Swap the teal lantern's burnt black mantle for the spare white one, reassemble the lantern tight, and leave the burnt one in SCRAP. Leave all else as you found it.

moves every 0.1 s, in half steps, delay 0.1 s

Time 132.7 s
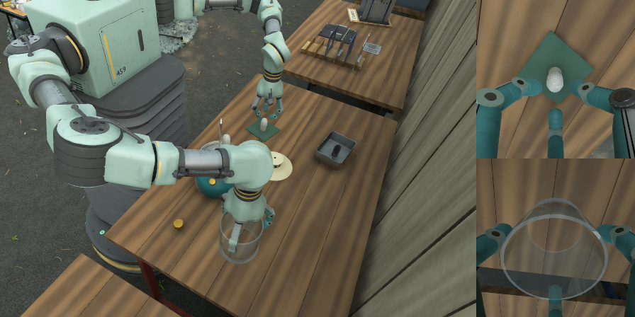C547 R513668349500600500566500425104t500439647i551529647m448529647e445590336 L536679475500600500410500456037t500526647i523487646m477487646e524602543

L498548501
L498534501
L498518501500500500500
hold
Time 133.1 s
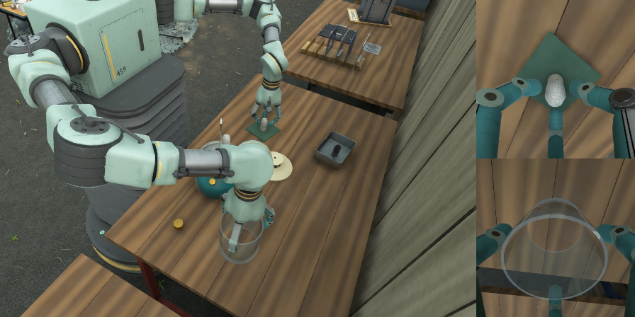C547 R513668349500600500566500425104t500439647i551529647m448529647e445590336 L536686475500600500410500457037t500526647i523487646m477487646e524606542

hold
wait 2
Lt500495500i497502500m504502500
hold
Lt500495500i497502500m504502500
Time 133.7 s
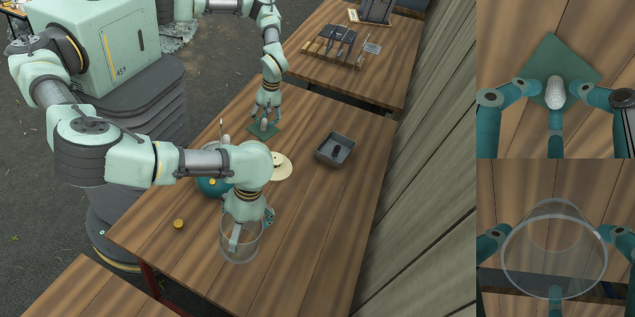C547 R513668349500600500566500425104t500439647i551529647m448529647e445590336 L536687475500600500410500457033t500524647i522487646m479488647e524607542

Lt500495500i497502500m504502500
Lt500495500i497502500m504502500
Lt500495500i497502500m504503500
Lt500495500i496502500m504503500
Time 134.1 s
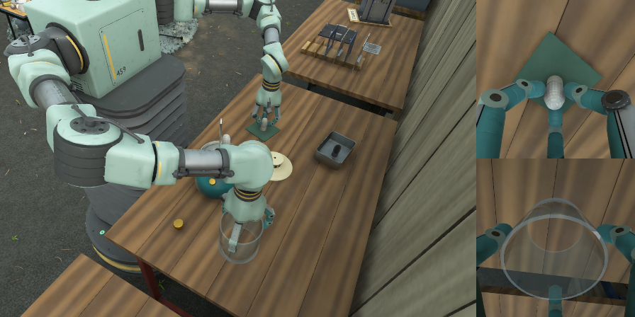C547 R513668349500600500566500425104t500439647i551529647m448529647e445590336 L536687475500600500410500457023t500518647i519490646m483490647e524607542

Lt500498499i499500500m502501499
Lt500496497i495503497m506504496
hold
L497482499t500496498
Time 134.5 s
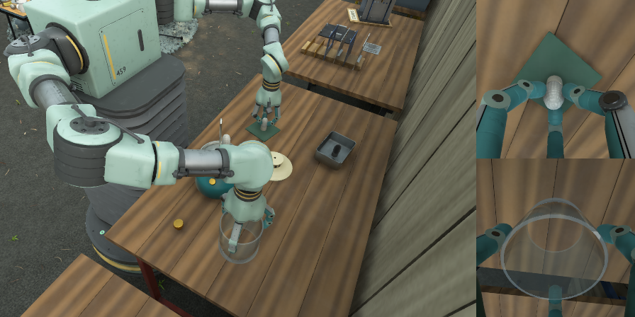C547 R513668349500600500566500425104t500439647i551529647m448529647e445590336 L536687475500600500410500457021t500517646i518490646m484491646e524607542

L497456499m505503498
L497420499
L495384498
L488362486500498500500
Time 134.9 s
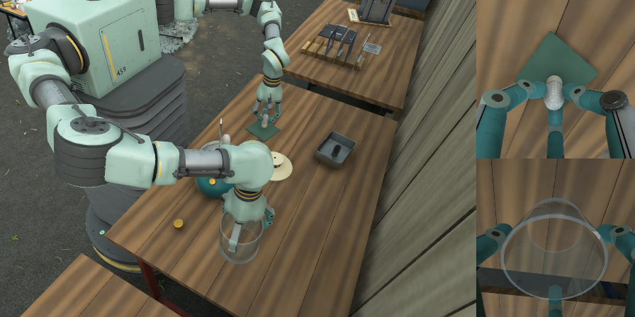C547 R513668349500600500566500425104t500439647i551529647m448529647e445590336 L537680475500600500410500456021t500517646i518490646m484491646e524605542

L476354467502494499500
L459364441502490499500t500497499i497501499m504502498
L445380416502486499500
L431398398500482500500
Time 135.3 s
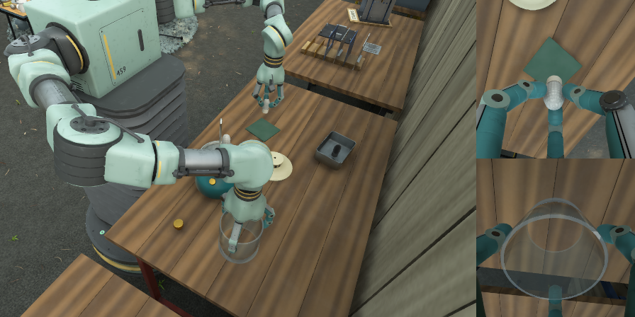C547 R513668349500600500566500425104t500439647i551529647m448529647e445590336 L533660470501600500411500454021t500517646i518490646m484490646e525595541

L425408388501480502500
L423412384501480502500
L421414383501480502500
L423414382500480500500
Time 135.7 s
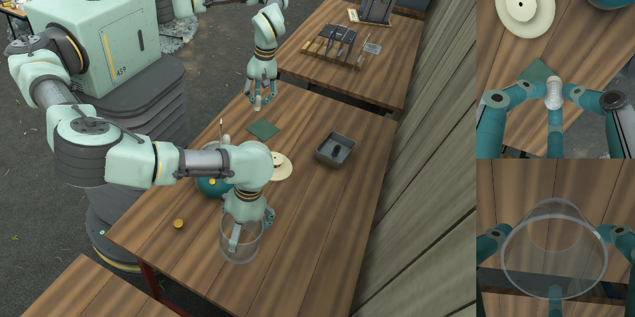C547 R513668349500600500566500425104t500439647i551529647m448529647e445590336 L523646453500600500416500445021t500517646i518490646m484490646e529587526

L421416383500480500500
L421416383500480500500
L421416383498478501500
L421416383498478501500
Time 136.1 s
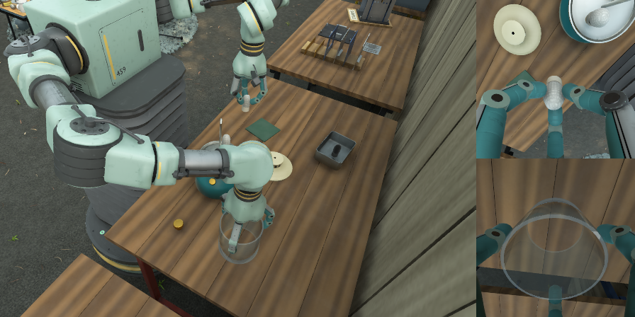C547 R513668349500600500566500425104t500439647i551529647m448529647e445590336 L511632433500600501423501436021t500517646i518490646m484490646e530577501

L423416382498478501500
L421418383500480500500
L421422383500480500500e448454366
L427452393499482498500
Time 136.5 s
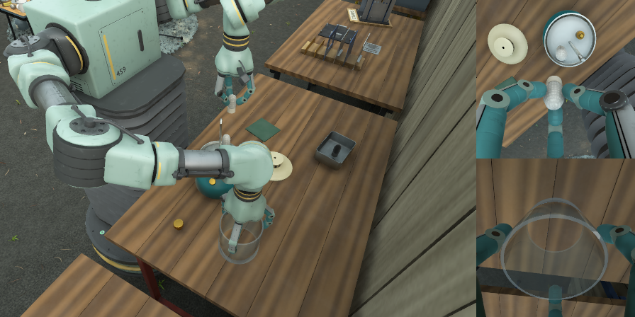C547 R513668349500600500566500425104t500439647i551529647m448529647e445590336 L501622418500600501430500429021t500517646i518490646m484490646e526571486

L440504414499484498500
L459558441
L477598468498494501500
L491618488
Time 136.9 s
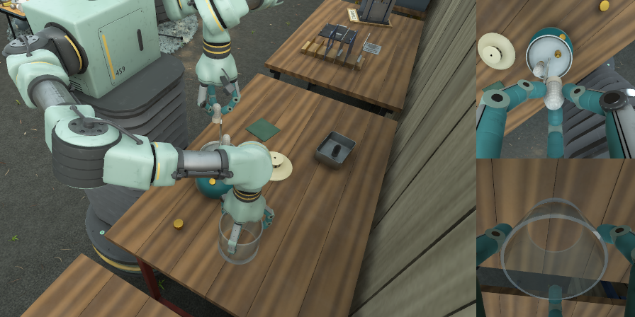C547 R512668349500600500566500425104t500439647i551529647m448529647e445589336 L492622404501600501436501423021t500517646i518490646m484490646e520569469

L496626500
L497622503
L497610503e513584495
L497582503e510570498
